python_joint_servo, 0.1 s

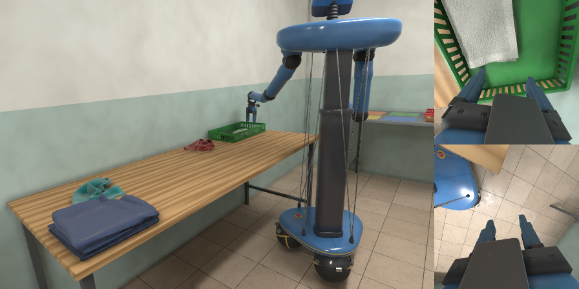R joints -7 -8 123 1 -107 -82, 402 -170 91, 15 4 -99, 99 -1 15, 50. L joints 22 46 46 -4 -91 102, 637 458 95, -1 7 -100, 82 57 3, 82. Torso joints 709. Base. Camera -1683 546 505, 96 9 -26, 8 -100 -5
right.servo_j([-0.127, -0.136, 2.151, 0.020, -1.860, -1.432])
right.gripper.move(0.050)
left.servo_j([0.386, 0.800, 0.798, -0.068, -1.585, 1.787])
left.gripper.move(0.082)
torso.move(0.709)
base.move(0.000, 0.000, 0.000)

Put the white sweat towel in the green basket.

left.servo_j([0.341, 0.795, 0.771, -0.150, -1.545, 1.958])
left.gripper.move(0.086)
